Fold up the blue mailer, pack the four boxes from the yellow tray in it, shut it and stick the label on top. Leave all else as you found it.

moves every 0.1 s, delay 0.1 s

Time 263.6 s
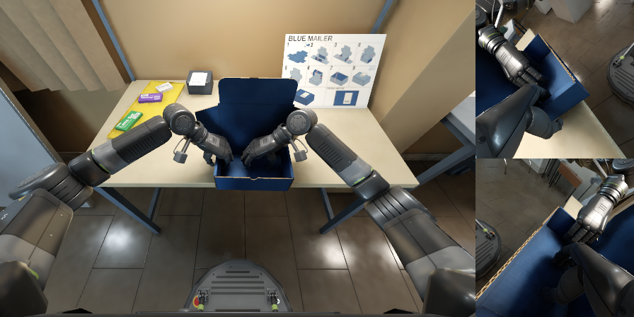C553 R518633339500600499400500499054t515512624i521581626m504581625r487581622l473584609e590600285 L481630340488599509401488501024t516470624i521431625m504432625r487433622l473431609e403586290 E500549

hold
hold
L500490499500500498500i500499500m500499500r500501500l500501500
L499473499500501495500t500496499i500502499m499500500e493490501
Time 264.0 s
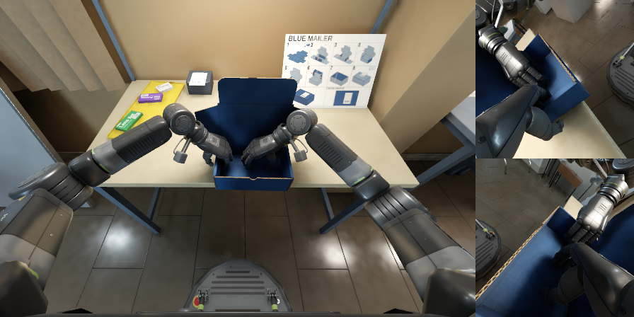C553 R518633339500600499400500499054t515512624i521581626m504581625r487581622l473584609e590600285 L481630340488599509401488501023t515472624i521433625m504433625r487433622l473431609e403586290 E500549

L498459499501501493500t499500500i500502500m500501500e490485501
L498453500501501492500t500498500m500501500
L497464499500501493500t500494499i499503500m500501500
L494484500499501496500t501488497i499506498m500503499
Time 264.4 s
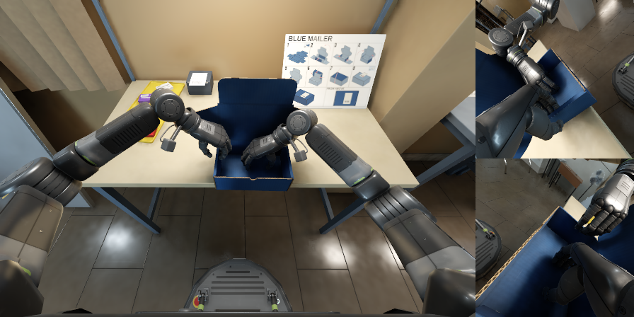C553 R518633339500600499400500499054t515512624i521581626m504581625r487581622l473584609e590600285 L481615340498599510400497502021t515470624i521435625m504434625r487434622l473432609e400582290 E500549

L494502499t500503500i500499500m500501500
L497512499t499507502m500500501
R501488498500501499500 L499513499500500500500t499509502m500499501
R503468496500503499500 Li501494502
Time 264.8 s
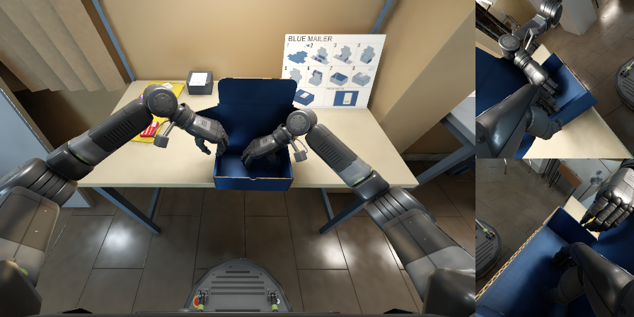C553 R518633339500600499400500499054t515512624i521581626m504581625r487581622l473584609e590600286 L479614340501599510400501503018t515470624i521439623m504435625r487434622l473432609e398581290 E500549

R506451495500504500500 L498512499i501493503
R507445493500504500500 Li501491504
R515450491500504503500t500506501i500494500m500495501r500494500l500495500 L494503497499499502500t500506500i501484503m500494500r500494500l500494500
R530457488500503507500t500512501i500489500m500489501r500489500l500489500 L486488495498498502500t500512500i501475503m500488500r500489500l500490500
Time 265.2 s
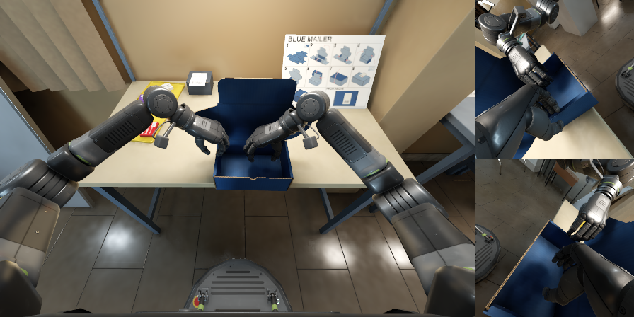C553 R521613337499600499400499505053t515513624i521580626m504580625r487580622l473583609e595594288 L479614340502600510400501503022t515473624i521437624m504434625r487433622l473431609e398582289 E500549

R546467485499502511500t500512500i500488500m500488500r500488500l500488500 L473479490496496502500t500516500i500471501m500485500r500489500l500487500
R557475482500501513500t500511500i500494500m500494500r500494500l500490500 L456476485495492501500t500518500i500476498m500484500r500484500l500486501
R561480480500501515500t500505500i500495500m500495500r500495500l500495500 L446484479494488500500i499493499m500488500r500487500
R561483480500500515500t500499500i500498500m500499500l500497500 L447490476495484500500i500501500r500490500
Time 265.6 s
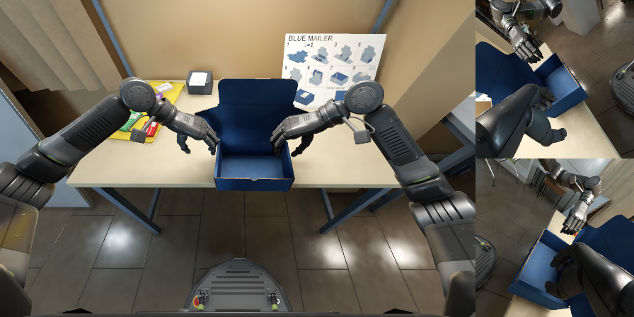C553 R538603331485599499401485507030t515525625i521570626m504570625r487570622l473571609e607592278 L466607335500600504400500495063t514490624i521407625m504417625r487418622l472414610e391578285 E500549

R561483482499500515500t500505498i500494499m500496499 L454494477496482500500i500505501l500497499
R561484483499500515500t500501500i500498500m500498500 L461496478498481500500i500503500e466483458
R562484483499500515500 L465497478499479500500
R563485483500500516500i500501500 L465497475499477500500
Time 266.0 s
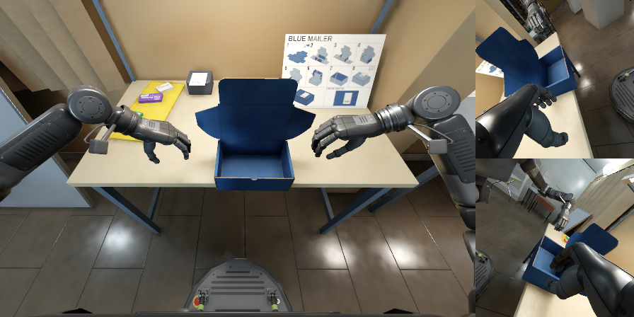C553 R562596324465594499407465507023t515528624i521565625m504566625r487567622l473569609e621589261 L449605327500600500404500470068t514495624i521412625m504412625r487412622l473412610e376573268 E500549

R563484482500500516500 L463498472500475500500
R561485482499500515500 L462498471500474500500
R549488486499500512500e508491484 L469498477500479500500
R526494493 L483499488500489500500
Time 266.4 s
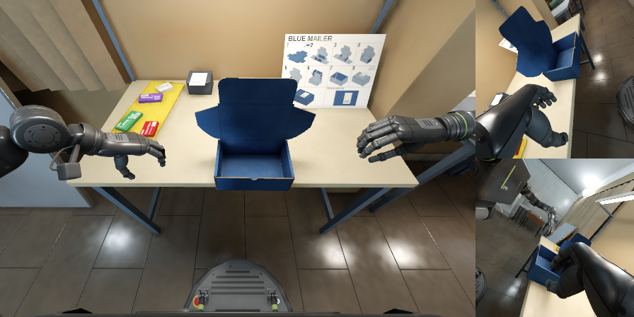C553 R587588318444583499417444508024t515527625i521566625m504566626r487567622l473569609e628585248 L433604315500600500422500438068t515495624i521412625m504412625r487412622l473412610e364558242 E500549

R508499499
hold
hold
R500500500500500500500
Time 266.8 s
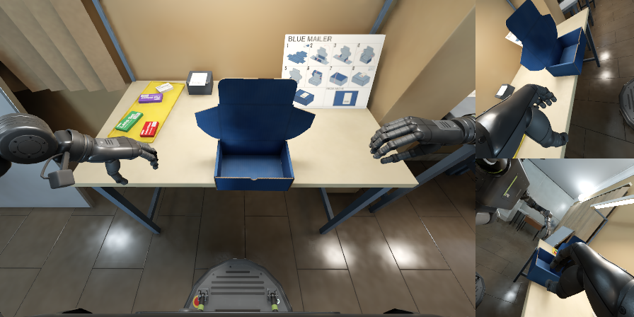C553 R589588317443582499418443508024t515527625i521566625m504566626r487567622l473569609e629584247 L432604314500600500424500436068t515495624i521412625m504412625r487412622l473412610e363557240 E500549

hold
L499499499
hold
hold
